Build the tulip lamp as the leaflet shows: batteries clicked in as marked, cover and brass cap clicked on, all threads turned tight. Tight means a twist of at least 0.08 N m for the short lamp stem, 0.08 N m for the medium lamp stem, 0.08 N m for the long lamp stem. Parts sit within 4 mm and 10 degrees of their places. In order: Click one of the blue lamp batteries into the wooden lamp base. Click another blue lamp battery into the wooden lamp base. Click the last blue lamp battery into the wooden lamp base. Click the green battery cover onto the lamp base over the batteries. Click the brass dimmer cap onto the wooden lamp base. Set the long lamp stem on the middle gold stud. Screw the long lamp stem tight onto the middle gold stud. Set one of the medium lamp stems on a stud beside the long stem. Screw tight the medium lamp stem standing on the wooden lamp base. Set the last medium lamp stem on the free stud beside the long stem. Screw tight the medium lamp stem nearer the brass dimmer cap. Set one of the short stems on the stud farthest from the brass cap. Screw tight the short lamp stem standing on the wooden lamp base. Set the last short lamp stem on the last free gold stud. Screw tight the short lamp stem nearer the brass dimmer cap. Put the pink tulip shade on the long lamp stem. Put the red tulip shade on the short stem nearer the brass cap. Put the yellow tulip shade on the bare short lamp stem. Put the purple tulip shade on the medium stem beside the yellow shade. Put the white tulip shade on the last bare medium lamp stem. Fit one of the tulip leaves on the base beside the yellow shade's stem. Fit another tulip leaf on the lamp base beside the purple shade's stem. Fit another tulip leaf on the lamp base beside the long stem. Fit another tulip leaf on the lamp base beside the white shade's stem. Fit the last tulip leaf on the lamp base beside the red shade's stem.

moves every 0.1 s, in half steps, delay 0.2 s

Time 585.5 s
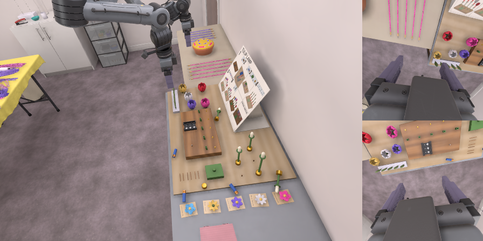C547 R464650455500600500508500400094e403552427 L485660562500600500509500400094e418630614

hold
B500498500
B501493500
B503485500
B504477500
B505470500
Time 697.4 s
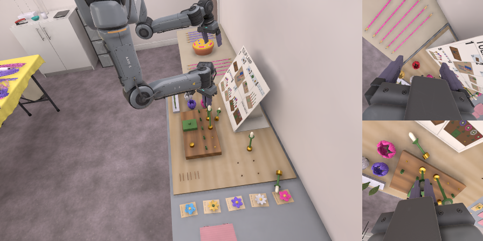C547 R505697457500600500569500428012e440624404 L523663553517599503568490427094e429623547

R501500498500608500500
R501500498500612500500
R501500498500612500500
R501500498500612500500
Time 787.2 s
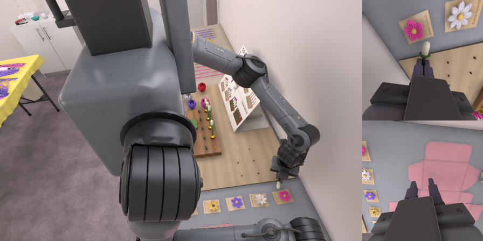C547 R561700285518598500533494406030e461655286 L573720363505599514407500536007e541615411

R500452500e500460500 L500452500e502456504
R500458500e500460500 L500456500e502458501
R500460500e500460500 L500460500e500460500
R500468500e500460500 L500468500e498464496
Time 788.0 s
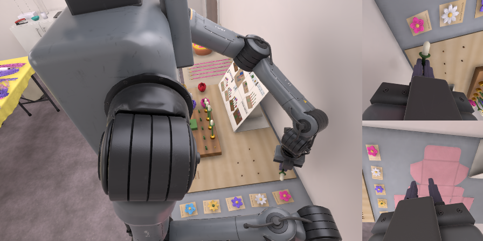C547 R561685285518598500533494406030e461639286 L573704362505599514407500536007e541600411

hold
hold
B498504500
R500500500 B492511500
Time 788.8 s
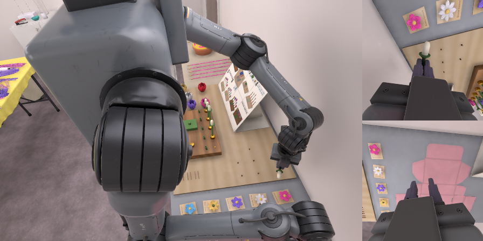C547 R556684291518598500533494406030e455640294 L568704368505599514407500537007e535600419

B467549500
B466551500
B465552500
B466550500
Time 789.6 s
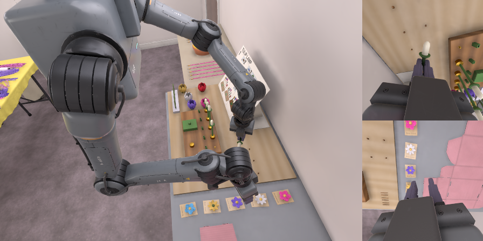C547 R525685329518598500533494406030e426640330 L537704406505599514407500537007e506600455

B488517500
B495508500
hold
hold
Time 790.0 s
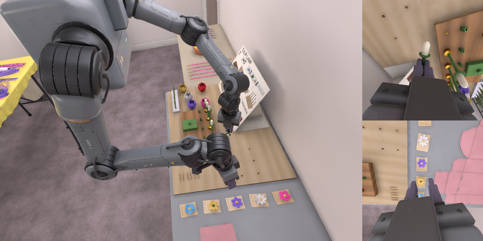C547 R515685341518598500533494406030e416640342 L527704418505599514407500537007e496600467

hold
hold
hold
hold
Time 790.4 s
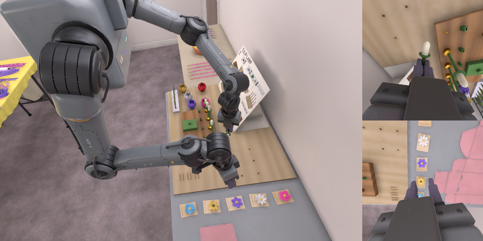C547 R516685341518598500533494406030e416640342 L528704418505599514407500537007e496600467

R496492512497482500506 L501484496482494494500
R492484527494460498500 L503464490461486488500
R486478545492440497500 L505446491442476483500e472490650
R482472552490426497500 L502430484427472484500e444492671
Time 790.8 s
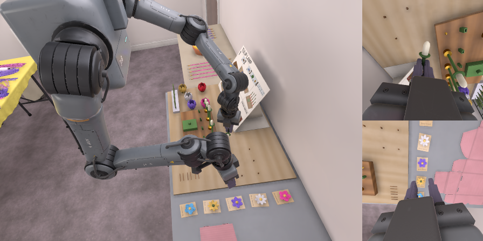C547 R516684341518598500538493408030e416640342 L528703417507599508406504535007e496600471

R480466558488414496500 L493422480416470481500e408508669
R480464563486406495500 L480424480412466480500e380524650
R478468559486414495500 L459440484423462476500e370536609
R482472549488426496500 L443460489439460471500
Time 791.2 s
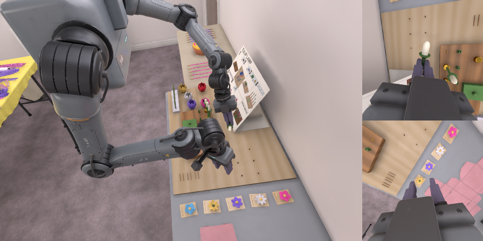C547 R512677353520598503581485443036e412639343 L528689414523590462404527507007e484600505

R484476543489432494500 L432474490450460469500
R484478551489426494500 L419482493446462471500
R480478558488420493500 L408482495436464471500
R480480563486414492500 L419498501434466467500
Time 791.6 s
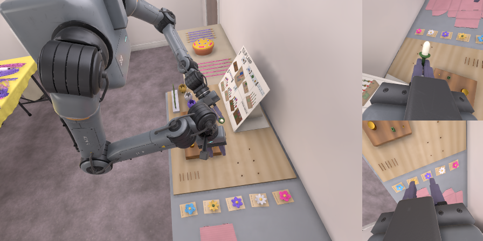C547 R507670366522597506597478508036e410638347 L514679410556552435417539460007e451613522

R477484566485408491500 L446522501442466463500
R477486569486404489500 L470532502457472467500e434580399
R476490570486404489500 L486530502474480475500e459556413
R476494577484404488500 L496520505487488485500
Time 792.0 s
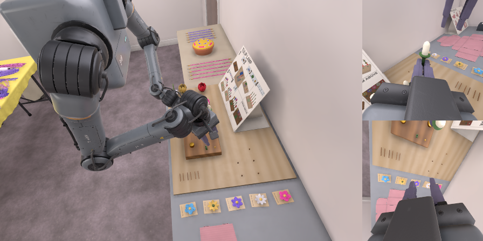C547 R503667379522597510574476563036e410638348 L500680410577511437437531429007e434626512

R476498577485404486500
R477500573488408486500
R479500567490416487500
R482500552490434490500
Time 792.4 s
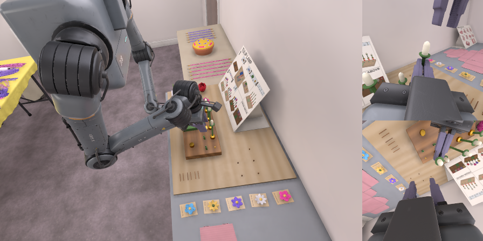C547 R497665397523596516499484599036e412638352 L498684411583493445449528419007e428634499

R488500536493456492500
R493500520498476496500
R498500506498490499500
hold
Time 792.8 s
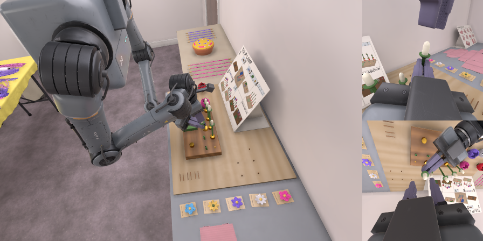C547 R494665407522596519458492590036e414638353 L498684411583493445448528419007e428634499

R500500500
hold
R502508501502500501500
R506524505502500504500
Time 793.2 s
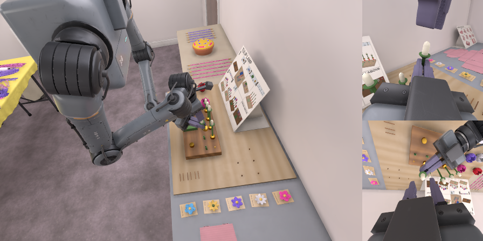C547 R493665408522596520453493588036e414638354 L499684411583493445448528419007e428634499

R508538509502500504500
R510542510
R510538507
R506530505
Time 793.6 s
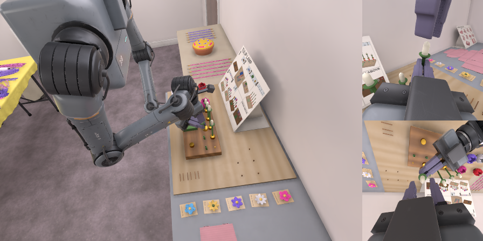C547 R494670409520596521453490588036e417639352 L498684411583493445448528419007e428634499

R503518502 L500500500
R502508501
hold
hold
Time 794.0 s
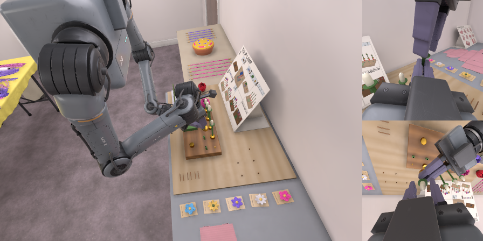C547 R496677410520596521453491588036e424641344 L499685411583493445448528419007e428634499

R500500500500500500464
hold
hold
hold
hold
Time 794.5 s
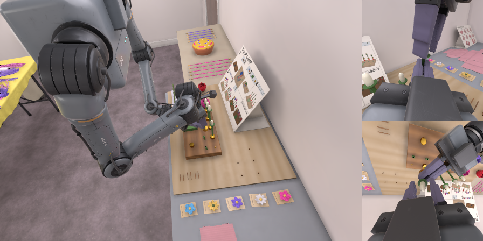C547 R496677410520596521454490588034e424641344 L498685411583493445448528419007e428634499

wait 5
L500500500500500500523
hold
hold
hold
hold
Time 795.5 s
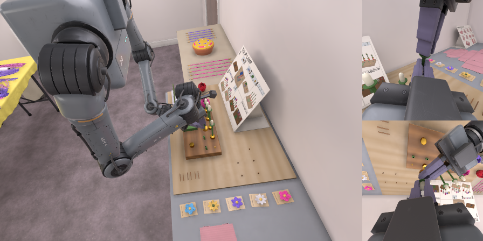C547 R496677410520596521453490588012e424641344 L498685411583493445448528419007e428634499

hold
hold
hold
L491502505
L475502516
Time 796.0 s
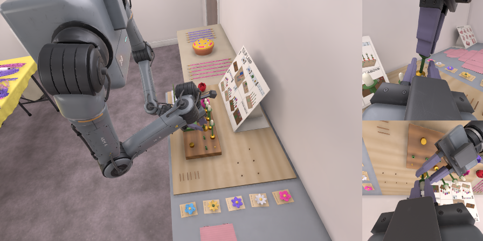C547 R496677410520596521453490588012e424641344 L498684411583493445448528419030e428634499

L465504536505494504500
L466506557513484513500
R504508501499498502500 L487504579523466526500
R514522498492494504500 L515502598536444538500e469478537
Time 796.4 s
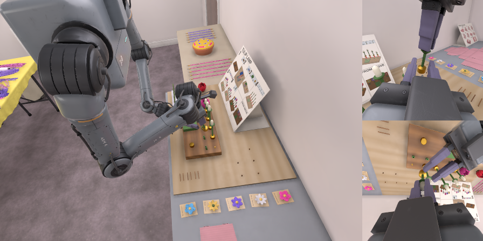C547 R496677410520596521453490588012e424641344 L492685418586499449452530418030e423632504

R530544493484490511500 L531502610539434551500e475488519
R545568487478484516500 L532500616530434559500e470496502
R549576489477482517500 L527500622520436566500e470504490
R546570490478484519500 L524500622508436572500e492510481
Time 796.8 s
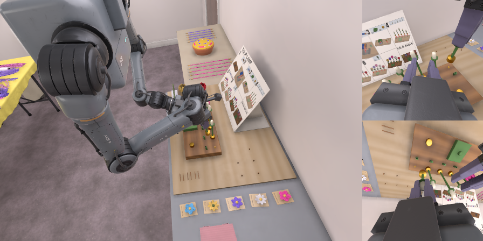C547 R500685409512598514449495586012e428641348 L496686439593535489475539411030e418629510

R532550492485488513500 L517498599498448562500e514510485
R515526497494494505500 L509498560488468541500
R500514497 L504502534485480526500
R497510500 L504500528484484521500
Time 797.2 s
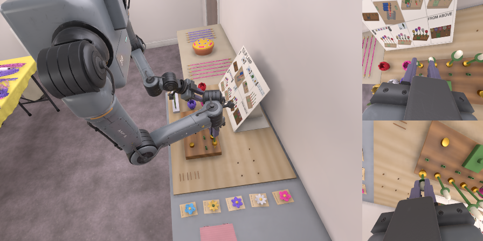C547 R509698407500600500440500580012e444640354 L501685462564573524494535407030e416629508

R502508501 L509498527484486521500e466488512
R502508501 L509496527484486521500e431506475
R500508497 L503498525484486521500
L504498528483486519500
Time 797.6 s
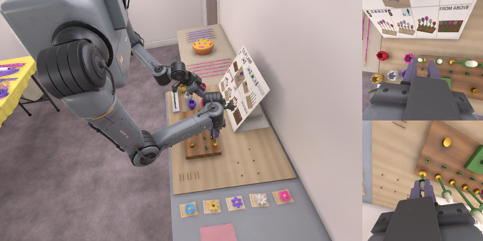C547 R509700408500600500440500580012e446640352 L502685468547586521501523403030e414627512

L506498532483486519500
R500500500 L503498535483486519500
L506496535483486519500
L506496528484486518500
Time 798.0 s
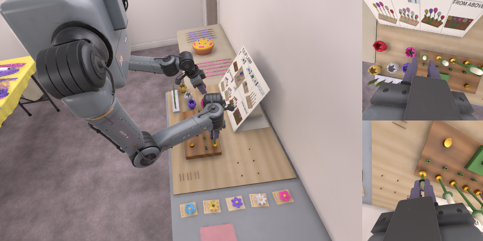C547 R509701407500600500440500580012e446640351 L502685474531594513509511401030e398634487

L506496522486488515500
L503498515491492508500
hold
hold
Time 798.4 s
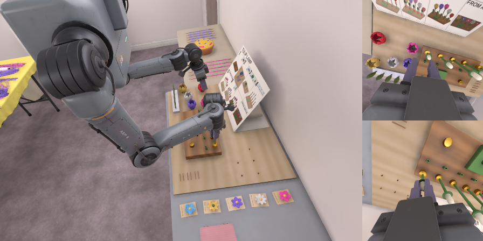C547 R509701407500600500440500580012e447640351 L503684480518598503517500402030e404639465

L500500500502500501500
hold
hold
hold
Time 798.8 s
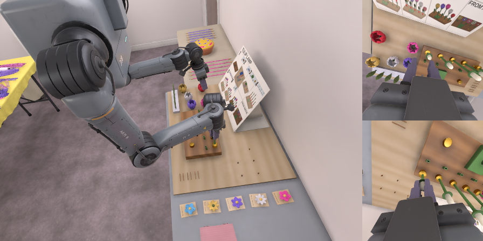C547 R509701407500600500440500580012e446640351 L503684480517598503518500402030e405640465

hold
hold
R502500501
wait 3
R500508503
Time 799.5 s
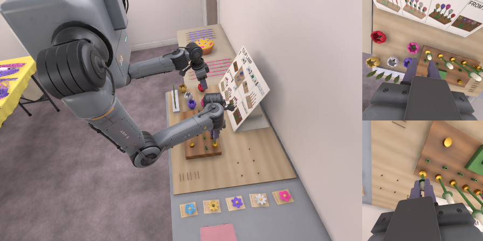C547 R509701407500600500440500580012e447640351 L503684480517598503518500402030e405640465

R500516503
R502520501
R500518500
R500510500500500500500
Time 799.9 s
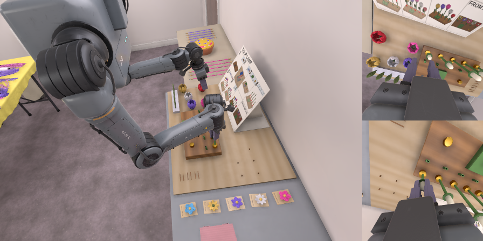C547 R509704408500600500440500580012e448640350 L503684480517598503518500402030e405640465

R502504501500508500500
R502504501500548500500
R502504501500592500500
R502504501500610500500
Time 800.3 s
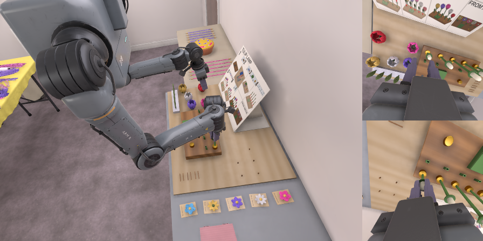C547 R509705408500600500453500588012e448640349 L503684480517598503518500402030e405640465

R502504501500614500500
R502504501500616500500
R500504500500616500500
R500504500500614500500
